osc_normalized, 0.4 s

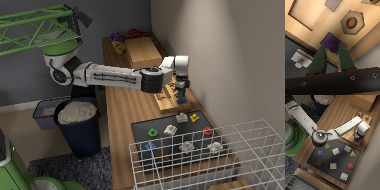R 904 -82 75, 0 -1 -100, 86 51 0, 29. Base. Camera 213 -928 852, 38 73 -57, 86 -50 -7

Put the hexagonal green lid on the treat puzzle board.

[-0.433, -0.167, 0.170, 0.004, -0.009, 0.290, 0.27, 0.000, 0.000, 0.000]
